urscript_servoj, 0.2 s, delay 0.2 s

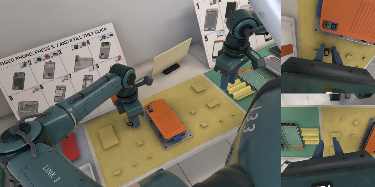R joints 82 58 -88 121 -97 88 -126, 385 -221 920, 0 0 -100, -17 99 0, 30. L joints 78 26 -95 87 81 -78 149, 483 91 839, 0 -2 -100, -100 6 0, 24. Torso joints 392. Base. Camera 39 223 1422, 66 -26 -70, -47 -87 -13
servoj([1.4261, 1.0038, -1.5370, 2.1079, -1.6869, 1.5334, -2.2056]) # right
rq_move(185) # right
servoj([1.3685, 0.4561, -1.6656, 1.5215, 1.4091, -1.3610, 2.5974]) # left
rq_move(198) # left
set_torso([0.392])
set_base([0.000, 0.000, 0.0000])

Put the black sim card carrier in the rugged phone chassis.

servoj([1.3574, 0.4511, -1.6687, 1.5070, 1.4016, -1.3509, 2.5896]) # left
